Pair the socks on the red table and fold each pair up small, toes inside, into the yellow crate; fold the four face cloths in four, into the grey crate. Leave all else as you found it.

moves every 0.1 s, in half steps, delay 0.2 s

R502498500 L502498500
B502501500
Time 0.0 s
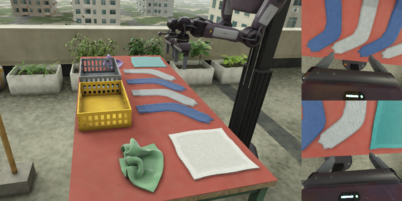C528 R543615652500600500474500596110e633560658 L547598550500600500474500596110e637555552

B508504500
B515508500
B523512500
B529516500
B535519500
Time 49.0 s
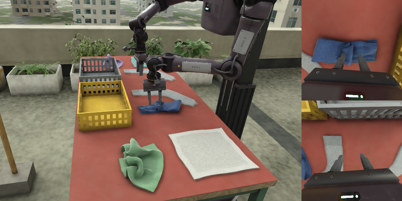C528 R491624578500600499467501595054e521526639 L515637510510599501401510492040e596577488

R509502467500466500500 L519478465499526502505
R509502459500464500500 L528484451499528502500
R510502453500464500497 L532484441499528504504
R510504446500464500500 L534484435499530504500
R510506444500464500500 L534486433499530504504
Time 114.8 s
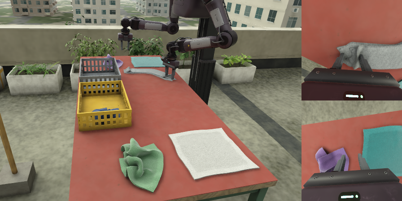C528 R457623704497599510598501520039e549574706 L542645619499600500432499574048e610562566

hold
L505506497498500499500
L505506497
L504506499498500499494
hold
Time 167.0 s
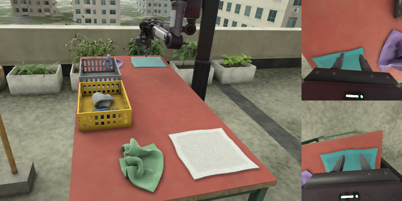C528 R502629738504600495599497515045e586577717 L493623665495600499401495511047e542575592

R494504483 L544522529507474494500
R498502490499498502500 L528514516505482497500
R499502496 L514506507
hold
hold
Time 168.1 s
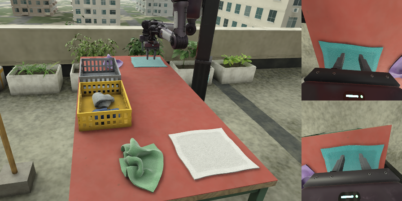C528 R499632731501600493598500519045e585577714 L509632676499600506402500481044e551576598

R501538498 L501538496
R501536498502500501500 L501536498498500500500
R501528498 L502528500
R501520498 L501520498
R502508500 L502510500
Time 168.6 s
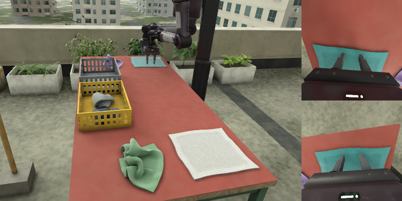C528 R499641731501600496598500519045e586577712 L510641676500600504402500480044e556576602

R502502500
hold
hold
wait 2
L500500498
hold
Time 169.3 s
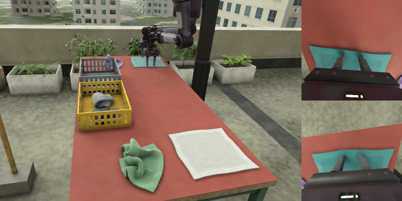C528 R499644731500600497598500519045e585577712 L510644676499600504402500480044e559576604

hold
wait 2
R501504498 L502502500
R501506498
R502506500 L501502498
R502508500500500500497 L500502498
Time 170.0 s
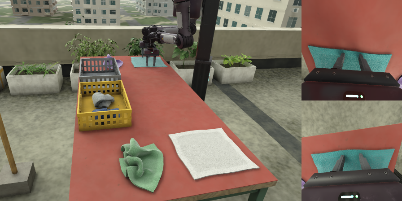C528 R499645730500600497598500519045e585577711 L510644676499600504402500480044e559576604

R502508500 L502504500
R502508500
R502508500500500500496
R502506500500500500509 L500504498
hold
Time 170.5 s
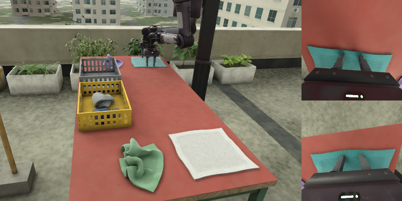C528 R499645731500600497598500519043e585576711 L510645676499600504402500480044e559576605

L500504500
L500506500
R502508500500500498490 L501504498500500500490
R502508500500500498490 L501504498500500500490
R504506499500500500490 L501506498500500500490
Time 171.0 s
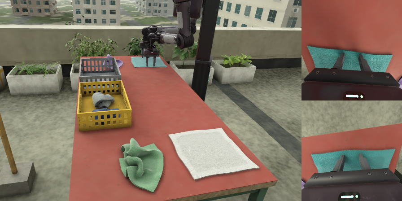C528 R499645731500600497598501519044e585577711 L509645676499600504402500480044e559576605

hold
R504506499500500500504
L501506498500500500504
R504508499500500498490 L501506498500500500496
R504508499500500498490
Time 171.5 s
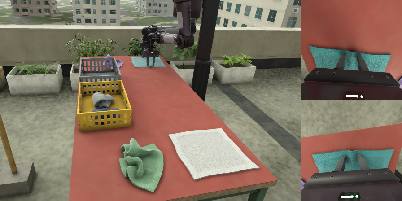C528 R499645731500600497598501519038e585577711 L509645676499600504402500480034e560576605

R503506497500500500490
hold
L502506500498500500490
R504508499500500498503
R504508499500500498496 L501504498500500500496
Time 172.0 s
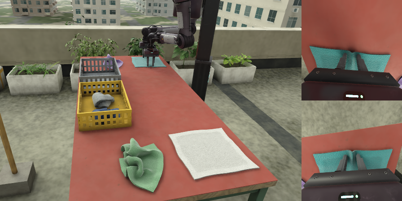C528 R499645730500600497598501519028e585577711 L509645676499600504402500480028e560576605

R504506499 L501506498
hold
hold
hold
R504508499
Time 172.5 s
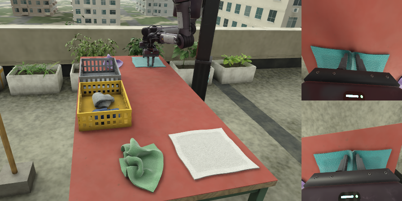C528 R499645730501600496598500519024e584577711 L509645676499600504402500480025e560576605

R504508499500500500492 L501506498500500500491
hold
L502508500
hold
L503506497
L503506497498500500503
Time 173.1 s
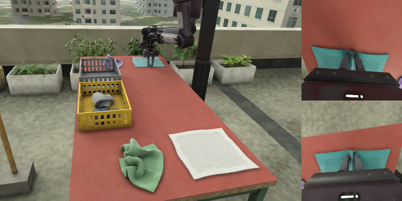C528 R499645730500600497598501519017e584577711 L509645676499600504402500480016e560576606

R506506499500500498494 L503508497498500500495
hold
R503508497
R503508497500500500500 L501506498500500500491
hold
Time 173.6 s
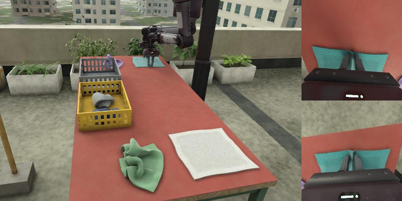C528 R499645730500600496598500519017e584577711 L509645676499600504402500480014e559576605

L501508498500500500503
R504508499500500498496 L501508498500500500497
hold
hold
L501508498500500500494
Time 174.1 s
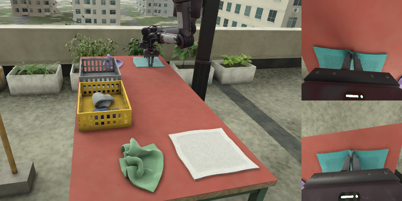C528 R499645730500600497598500519007e584577711 L509645676499600504402500480012e559576606

hold
R504506499500500500496 L501506498498500500503
L501506498498500500495
R503508497
L501508498
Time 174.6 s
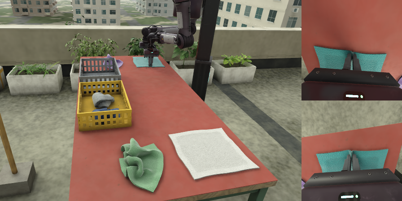C528 R499645730500600497598501519005e585577711 L509645676499600504402500480006e559576606

hold
hold
L501506498
hold
hold
L501508498
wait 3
R503492497 L501492498
R503476497 L501476498500502500500
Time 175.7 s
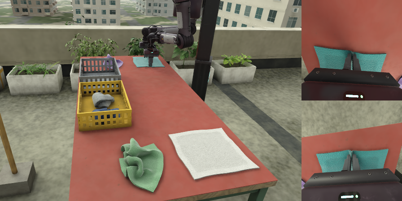C528 R499645730500600497598501519005e585577711 L509645676499600504402500480004e559576606

R501454498500500498500 L502454500
R503438497 L502438500500502500500
R500432498500502500500 L497432497500504500500
R497434495499504502500 L492434494499504502500
R492436492499504504500 L487436489499504502500
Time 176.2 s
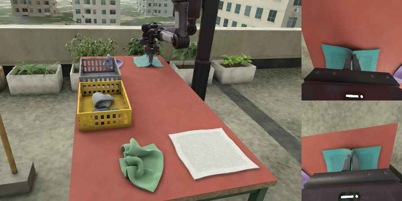C528 R499636730501600497598500519005e586577715 L509636676499600504402500482004e551576600

R491440490499506504500 L480440486499506504500
R488446482499512504500 L469448481499512504500
R486456476501518504500 L459456475499516504500
R485468473500518502500 L452466470501518504500
R487478470499518502500 L447478467501520504500
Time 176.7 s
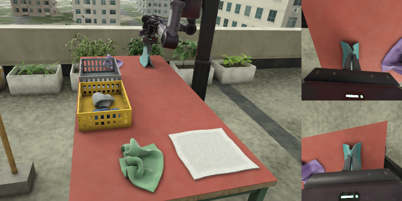C528 R497619727497600496599503513005e586577721 L504619673496600503401496488004e535574592

R484486467499518504500 L445488466499518504500
R482492465501520504500 L445492466499518504500
R480496466500518502500 L445496466500518502500
R477498464500518500500 L443500466500518500500
R475500463498518500500 L443502468498518500500
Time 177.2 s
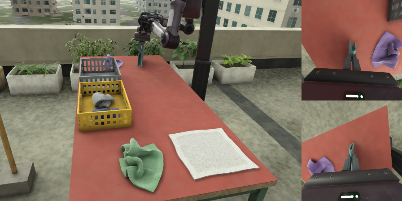C528 R492613719494600497600506495005e582577726 L489613664494600504400493505004e536574591

R473502465498516500500 L446502469499516502500
R479502470500512502500 L457502473500512502500
R486502476500508502500 L471502480500508500500
R495500489 L488500491
R501498496500502500500 L498498499500502502500
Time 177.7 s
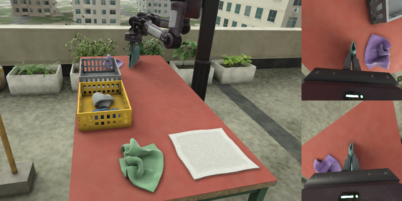C528 R485614710494600497598506481005e574577726 L475614657494600505402493519004e540576597

hold
hold
hold
hold
hold
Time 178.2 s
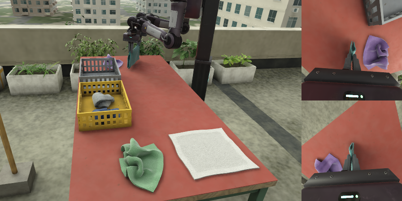C528 R484614708493600498597506479005e572576726 L472614655494600505403493522004e540576598

hold
L502498500500502500500
hold
hold
hold
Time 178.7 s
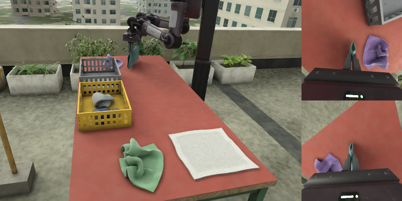C528 R484614708493600498597506479005e572576726 L472614655494600505403493522004e540576598

hold
hold
hold
hold
hold
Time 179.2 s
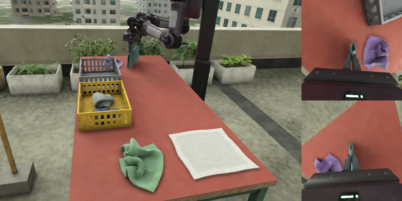C528 R484614708493600498597506479005e572576726 L472614655494600506403493522004e540576598

hold
hold
hold
hold
hold
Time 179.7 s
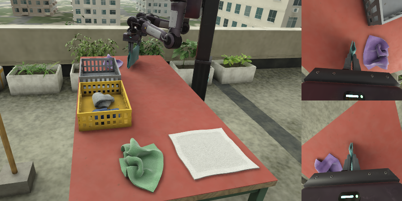C528 R484614708493600498597506479005e572576726 L472614655494600506403493522004e540576598

R502500501 L504500499
R506506501500502502500 L508504498499500502500
R514512499501502504500 L514510499499500504500
R524518497501500506500 L524518497501502506500
R528522496500500508500 L532522495501502506500
R532522495502502510500 L534522494502500508500
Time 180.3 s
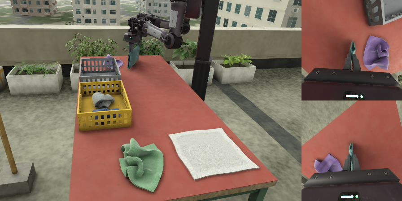C528 R485615708492600498597507478005e574577726 L473615655493600505403492522004e541576597

R531522493502502510500 L531522493502500508500
R531524493502500508500 L531522493502500508500
R532522495502500508500 L531522493500500508500
R532522495502500508500 L531522493500500510500
R531524493502500508500 L531524493502500510500
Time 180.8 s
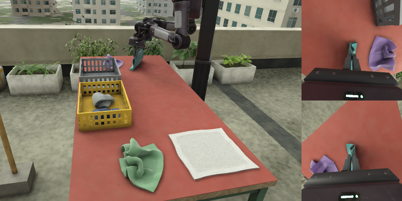C528 R493622706484599500596515478005e587576725 L481622653486599507404485522004e553575593

R531524493502500508500 L531524493502500508500
R531524493502500510500 L531524493502500508500
R531524493502500510500 L531524493502500510500
R531524493502500508500 L531524493502502510500
R529524493502500508500 L529524493502500508500e552478504
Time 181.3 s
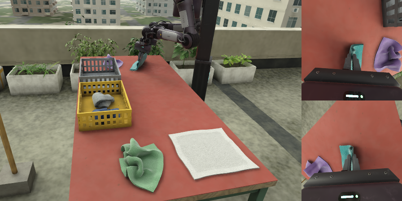C528 R501629705477597501595523479005e599574722 L489629651479597508405478522004e568572593

R529524493502500510500 L529524493502500508500
R529524493502500510500 L529524493502500510500
R531524493502502510500 L531524493502500510500
R531524493502500510500 L531524493502500510500
R529522493502500510500 L530522495502500510500
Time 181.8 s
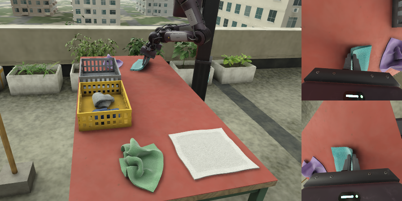C528 R509636703470595503593530479005e611569717 L497636649472595510407470521004e583565594

R523518495500500508500 L525518494502500508500
R518512496 L518512496501500506500
R510506498500500502500 L508506498
L502502500
hold
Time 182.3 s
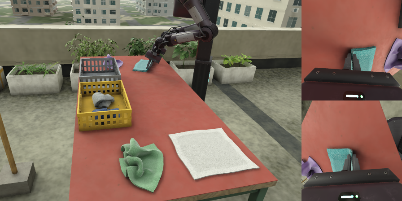C528 R516641701463593504591537479005e619565716 L504641648465593512409463521004e590559592

hold
hold
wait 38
R500500500500500502510 L500500500500500500510
R500498502502500501517 L500500500500500502518
R504496501 L504498499
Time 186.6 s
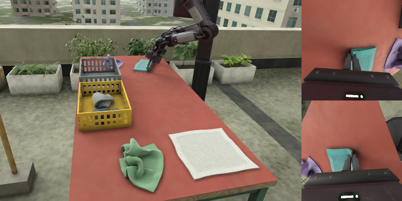C528 R517642701463593504590537479005e620564716 L505641647465593512409463521004e591559592

R506496499500500500500 L508496498
R509496496 L510496498
R512496497 L512496497
R516496496499500496500e506496509 L516498496499500496500
R521496495498500492500 L521498495498500492500
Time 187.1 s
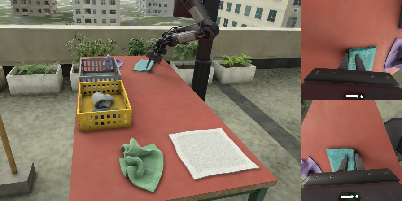C528 R518641701463593505590537480022e620564716 L506641647464592512410462521022e592558592

R525496494498500490500 L526494496497500488500
R525492494497500488503 L526490496497500486503
R519478496496500484500 L519478494496500484500e492504494
R514468497496500482505 L513468495496502484504e481512488
R506470501499500486500 L506470501495506489500e472518484
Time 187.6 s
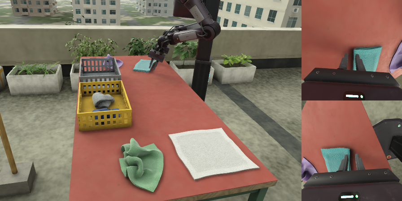C528 R524639700471596503593529479022e622563717 L512639646473596510407471521022e593557591

R501476506500500490503 L501476504494514493504e459522481
R497474515502500489500 L495474513490522494500e426538472
R494470526501502487504 L491468523490528494503e375554465
R490472535501502487500 L488472529490530494500e330554459
R488478538501500487500 L488480527490530494503e309534464
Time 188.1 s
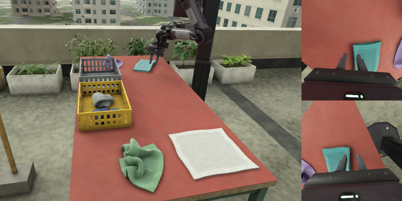C528 R525631701483598502596517479034e615567726 L513630648482598506408481535033e582563586

R484486537502496491500 L484490518489530496500e355510476
R481492535503494493500 L485494516492532500503e428498490
R478494540503492495500 L488492521494534501500e468502503
R472494548503492497503 L486492528496534501503e478506513
R463494554503494497500 L479492532496534501500
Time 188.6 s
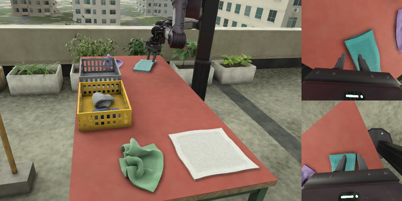C528 R520626712492600504598509481034e606569735 L509627654486599503423487562039e544570578

R456494557503494497500 L475494533496534499500
R456494557503492497500 L475494533496534501500
R457496553503492497504 L479494532496534501505
R460496548503492497500 L482496529496534501500
R463496543503492497500 L485496526496532501503
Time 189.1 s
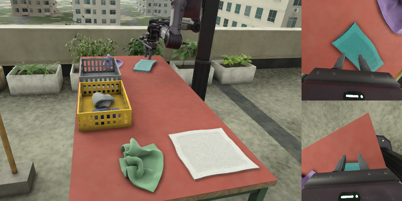C528 R509625727494600506599506489038e599573731 L502625663486599503447490584047e539572584

R469496534503494497500 L489498523497532503500
R474496522503494497500 L490498521497534503500
R475498516503494497500 L494500520496534501500
R476498512501496498503 L497500521496534501503
R478498509 L501500520496532501500
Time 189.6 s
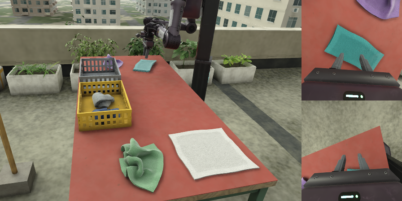C528 R500624737497600508600503495038e588575731 L498625669486599503474494596050e538574589

R479498507500496500504 L502502518496532501500
R482498504 L506506517496534501500
R484498504502496500500 L509508514496534501500
R490498500 L510506510496528501500
R494498499500498498500 L512504506498520500503
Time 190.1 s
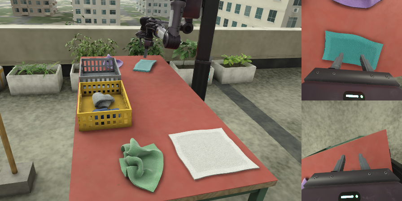C528 R493624739498600509600502499042e581576731 L499626676487599503510498600053e538575593

L509502502499510502500
hold
L501500498500500500500
hold
hold
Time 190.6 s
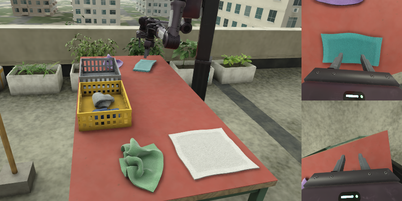C528 R492624740499600509600501500042e579576731 L500627677486599503522501597056e538575594

hold
L498508500500500498500
L496518501499498496497
L496532501501498494500
L498542499501498494500
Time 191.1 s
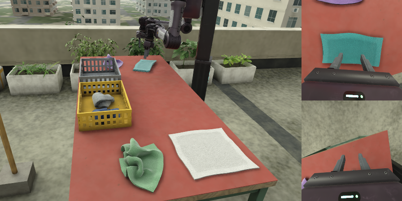C528 R492624740499600509600501500042e579576731 L500629677487599502522500598056e539575594

L501546498499496496500
L501544498500498498500
L500534498
L502524500
L501512498
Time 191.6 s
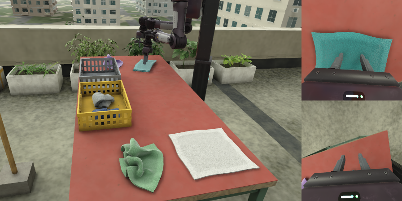C528 R492624740499600509600501500042e579576731 L499640677492600502520500598053e548577601

hold
hold
hold
L502500500
L502504500
L502504500
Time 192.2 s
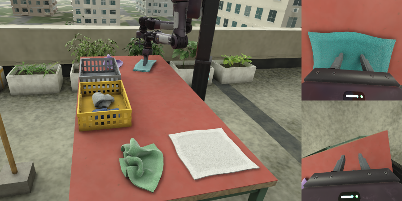C528 R492624740499600509600501500042e579576731 L499643677492600502520500598053e550577602

L500504500
L500506498
L501506498
hold
L501506498
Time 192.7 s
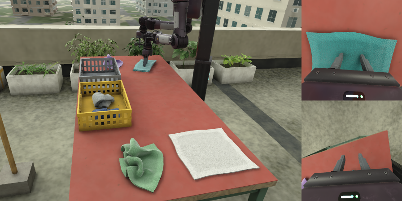C528 R492624740499600509600501500042e579576731 L499644677492600502520500598053e551577603

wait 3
L501506498
hold
hold
L501506498500500500490
L501506498500500500490
L501506498500500500490
hold
L501506498500500500490
L501506498500500500503
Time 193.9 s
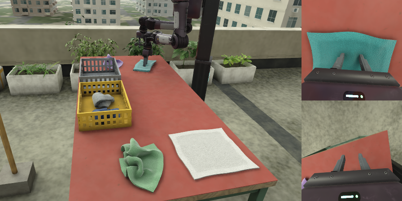C528 R492624740499600509600501500042e579576731 L499644677492600502520500598044e551577603

L501506498500500500494
hold
hold
L503506497500500500503
L503506497500500500493
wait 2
L503504497500500500504
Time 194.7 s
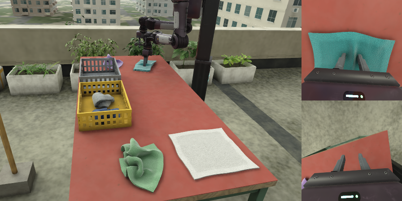C528 R492624740499600509600501500042e579576731 L499644677492600502520499598038e551577603

hold
L503506495
L503506495500502500493
L503506497
L503506497498500500492
hold
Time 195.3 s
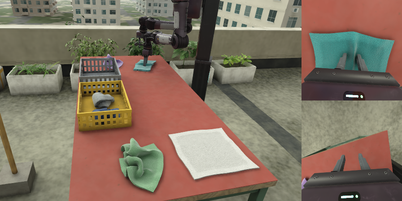C528 R492624740499600509600501500042e579576731 L499644677491600503520499598032e551577603

hold
L503506495
L503506495500500500493
hold
hold
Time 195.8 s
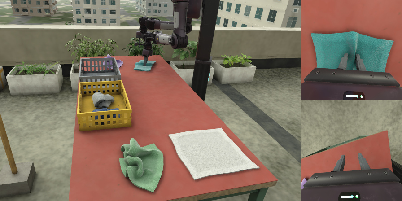C528 R492624740499600509600501500042e579576731 L499644677491600502520500598019e550577603

L503506497500500498500
L503506497500500498492
hold
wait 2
L505508495500500500495
hold
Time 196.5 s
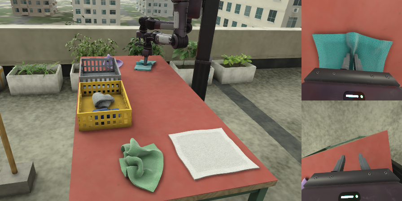C528 R492624740499600509600501500042e579576731 L499644677491600502520499598012e551577603

L505506495
hold
L505506497498500499495
hold
L505508497
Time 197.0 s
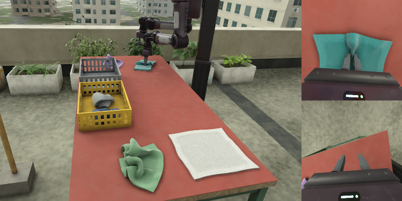C528 R492624740499600509600501500042e579576731 L499644677491600503520499598008e551577603

hold
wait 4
L505496495500502500500
L505482495
L503464497
L502448500
